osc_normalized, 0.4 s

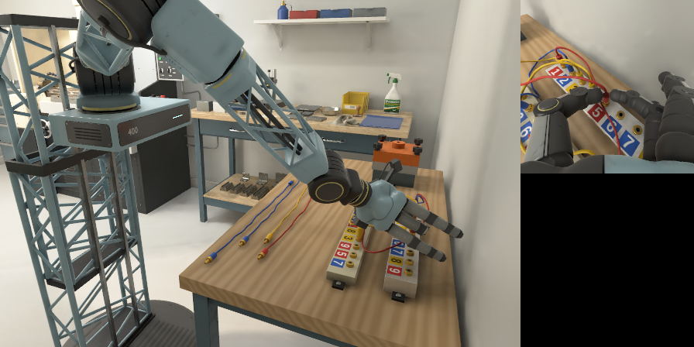R 866 46 959, 69 52 -51, 59 -81 -1, 9, tips 0 -19 160, 30 95 176, 0 14 163, -30 94 176. Base. Camera 775 -762 1350, -32 88 -35, 94 34 0

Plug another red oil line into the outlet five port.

[0.017, 0.012, 0.042, 0.000, 0.000, 0.000, 0.73, 0.000, -0.004, -0.007, 0.000, 0.151, -0.091, 0.000, 0.030, -0.012, 0.000, 0.148, -0.093, 0.000, 0.000, 0.000]
